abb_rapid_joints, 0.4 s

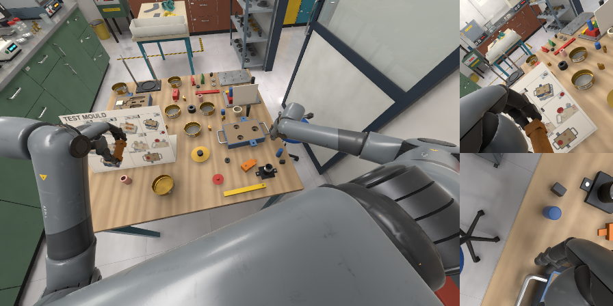R joints 3 72 -33 107 41 -52 -113, 529 -457 982, 80 -34 -50, -41 30 -86, 96, tips 17 -13 122, 29 106 123, 6 107 125, -13 40 67. L joints 10 24 -8 134 25 -99 14, 501 212 1179, 0 0 -100, -97 26 -1, 68, tips 17 -2 124, 27 -86 125, 6 -86 124, -13 -42 57. Torso joints 852. Base. Head -22 58. Camera 114 -25 1592, 49 -19 -85, -37 -93 0
T_ROB_R: MoveAbsJ [2.7,71.6,-33.2,107.1,41.4,-52.1,-112.8], vmax, fine, tool0;
T_ROB_R: g_MoveTo 96.0;
T_ROB_R: Set_thumb [16.9,-13.0,121.8];
T_ROB_R: Set_index [29.1,106.0,123.5];
T_ROB_R: Set_middle [5.6,107.1,124.6];
T_ROB_R: Set_ring [-13.1,40.2,66.6];
T_ROB_L: MoveAbsJ [10.4,23.6,-7.5,133.9,24.6,-99.3,14.1], vmax, fine, tool0;
T_ROB_L: g_MoveTo 67.6;
T_ROB_L: Set_thumb [16.7,-2.2,124.0];
T_ROB_L: Set_index [27.2,-86.4,124.8];
T_ROB_L: Set_middle [5.6,-86.3,124.2];
T_ROB_L: Set_ring [-13.5,-42.0,57.3];
Set_torso [851.9];
Set_base [0.0,0.0,0.0];
Set_head [-21.8,58.4];

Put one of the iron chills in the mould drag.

T_ROB_R: MoveAbsJ [14.1,75.1,-36.7,105.3,67.2,-64.5,-128.6], vmax, fine, tool0;
T_ROB_R: Set_thumb [16.8,-12.7,121.9];
T_ROB_R: Set_index [29.1,105.9,123.5];
T_ROB_R: Set_middle [5.6,107.0,124.6];
T_ROB_R: Set_ring [-13.1,40.2,66.5];
T_ROB_L: MoveAbsJ [10.5,23.6,-7.5,134.0,24.7,-99.5,14.1], vmax, fine, tool0;
T_ROB_L: g_MoveTo 52.9;
T_ROB_L: Set_thumb [16.8,-12.9,123.9];
T_ROB_L: Set_index [27.2,-81.3,124.9];
T_ROB_L: Set_middle [5.6,-80.0,123.5];
T_ROB_L: Set_ring [-13.2,-41.3,57.7];
Set_base [-0.2,0.0,0.0];
